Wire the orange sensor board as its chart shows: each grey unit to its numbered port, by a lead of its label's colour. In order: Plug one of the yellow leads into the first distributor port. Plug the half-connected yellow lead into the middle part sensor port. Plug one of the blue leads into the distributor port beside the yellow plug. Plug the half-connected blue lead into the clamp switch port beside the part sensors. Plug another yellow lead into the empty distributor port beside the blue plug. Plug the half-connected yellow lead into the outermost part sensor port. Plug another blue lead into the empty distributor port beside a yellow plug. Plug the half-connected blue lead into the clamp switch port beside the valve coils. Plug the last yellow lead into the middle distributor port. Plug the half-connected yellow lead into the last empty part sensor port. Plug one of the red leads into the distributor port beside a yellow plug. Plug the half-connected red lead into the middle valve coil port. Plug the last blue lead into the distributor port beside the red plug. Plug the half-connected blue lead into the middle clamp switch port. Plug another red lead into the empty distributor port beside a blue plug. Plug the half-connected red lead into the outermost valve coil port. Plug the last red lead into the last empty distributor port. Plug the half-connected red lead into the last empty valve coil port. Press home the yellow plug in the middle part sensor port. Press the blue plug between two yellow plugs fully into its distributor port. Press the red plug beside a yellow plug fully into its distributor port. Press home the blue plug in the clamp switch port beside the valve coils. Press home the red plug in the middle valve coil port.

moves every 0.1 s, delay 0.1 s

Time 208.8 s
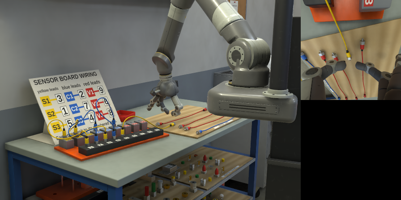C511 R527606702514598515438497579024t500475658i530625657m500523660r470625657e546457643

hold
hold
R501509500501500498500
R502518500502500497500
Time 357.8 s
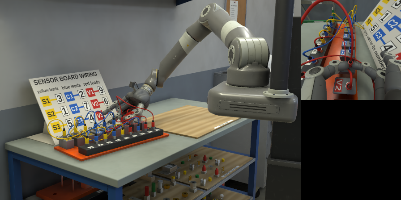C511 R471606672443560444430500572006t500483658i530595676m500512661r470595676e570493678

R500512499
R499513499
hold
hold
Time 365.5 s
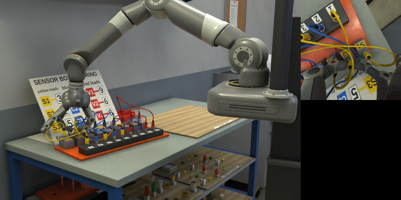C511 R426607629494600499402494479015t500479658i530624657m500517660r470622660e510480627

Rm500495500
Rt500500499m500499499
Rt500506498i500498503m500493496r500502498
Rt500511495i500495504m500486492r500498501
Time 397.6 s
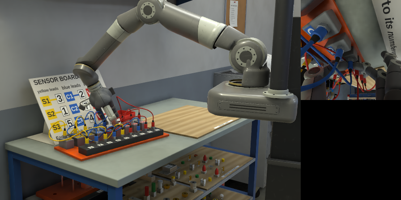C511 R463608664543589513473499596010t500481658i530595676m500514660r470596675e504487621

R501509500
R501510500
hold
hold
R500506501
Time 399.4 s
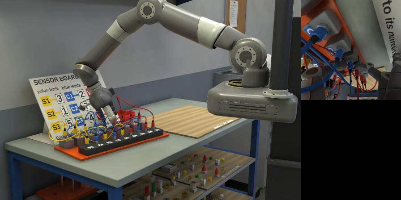C511 R463608664543589513473499596024t500476658i530621660m500523660r470621660e504487621

R500499500
R500492500
R500484500t500501500
R497476500500499500500
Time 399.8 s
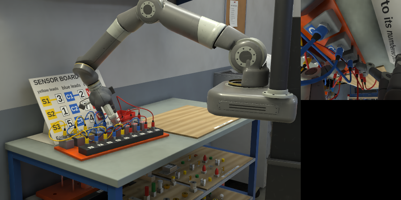C511 R463606664543589513473499596026t500474658i530624657m500523660r470624657e504486620

R493470501499497501500
R487465504498495504500
R484462510497494507500
R489460518495494513500
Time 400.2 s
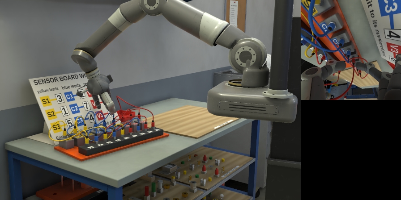C511 R460595665540591513468500595025t500475658i530624657m500523660r470624657e508479619

R496461524493493517500
R507470525491489519500e546461526
R515484522490485519500
R523499517490480517500
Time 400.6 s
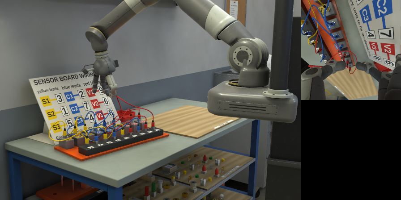C511 R458578675513599506453500589025t500475658i530625657m500523660r470624657e522464626

R529509512489476515500
R533515510488474513500
R535520509488472511500
R532525507488475509500
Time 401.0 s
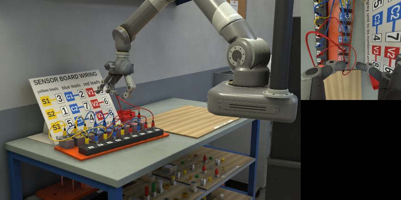C511 R470582680493599491424500565025t500475658i530625657m500523660r470624657e541457639

R524529503490481507500
R516528500494489504500
R507520498497495501500
R502512498
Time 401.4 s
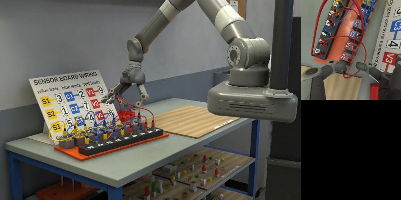C511 R480594681488597477410500544025t500475658i530625657m500523660r470624657e551463653

R501507499
R501505499
hold
R500501500
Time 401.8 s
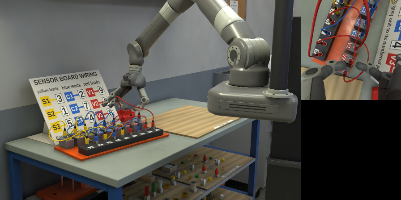C511 R480596680489597477410500544025t500475658i530625657m500523660r470624657e550465655

hold
hold
hold
R500505500
R500510500
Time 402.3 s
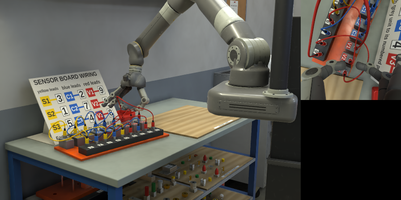C511 R480597680489597477410500544025t500475658i530625657m500523660r470624657e550465655

R500514500
R499515500
R500515500
R500514500
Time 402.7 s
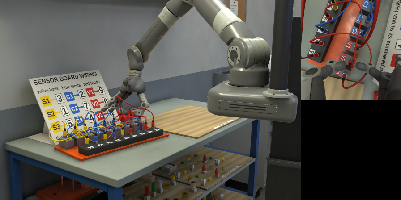C511 R480603680489597476410500544025t500475658i530625657m500523660r470624657e548468657

R500512500
R500510500
R500505500
hold
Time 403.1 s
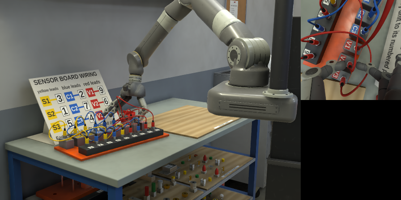C511 R480608680489597477410500544025t500475658i530625657m500523660r470624657e547472659

hold
Rt500504500m500496500
Rt500505500m500495500
Rm500495500
Rt500503500m500495500
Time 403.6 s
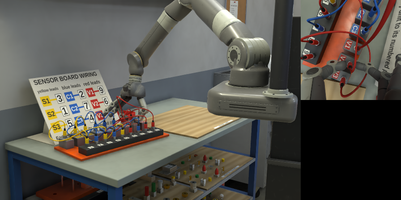C511 R480608680489597477410500544019t500478658i530625657m500520660r470624657e547472659

Rt500503500m500495500
Rt500498500m500495500
Rm500495500
Rt500502499i500499501m500496498r500500501
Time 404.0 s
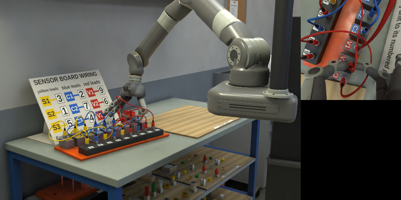C511 R480608680489597477410500544012t500480658i530625657m500515660r470624657e547472659

Rt500508496i500494505m500490494r500495505
Rt500513494i500493506m500483490r500493506
Rt500513494i500492506m500482489r500491508
Ri500492506m500481489r500492506
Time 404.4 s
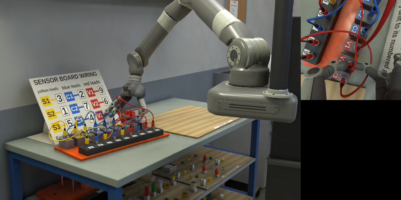C511 R480608680489597477410500544011t500480658i530620661m500514660r470621661e547472659

Rt500513493i500492506r500492506
Ri500492505m500480488r500492505
Ri500492505r500492505
Ri500492505r500493504
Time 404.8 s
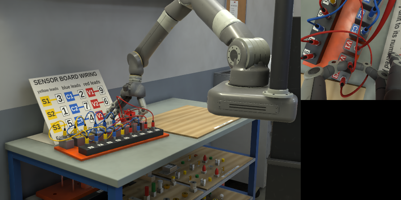C511 R480608680489597477410500544011t500480658i530610668m500514661r470610668e547472659

R500501500i500492505r500492504
R500502500i500492504r500493504
R500504500i500494503r500494503
R500506500i500495502r500495502
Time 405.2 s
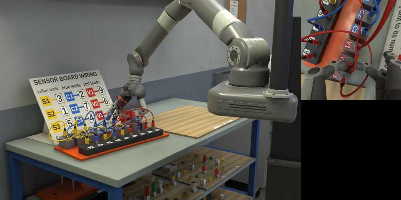C511 R480608680489597477410500544011t500480658i530600674m500514661r470601674e547472659

R500508499
R500508499i500497501r500497501
R500509499
R500510499
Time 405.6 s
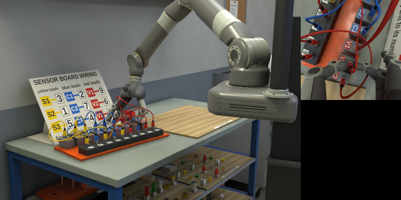C511 R480609680488597477410500544010t500481658i530595676m500514659r470596676e547472659

hold
R500509499
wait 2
R500506500
R500504500
